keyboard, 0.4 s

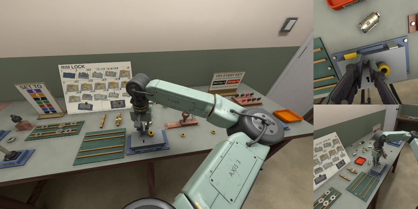R -62 435 349, 0 100 0, 100 0 -9, 14. Base. Camera 490, 0 61 79, 100 0 0

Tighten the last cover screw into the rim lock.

> d2 s1 q27 x7
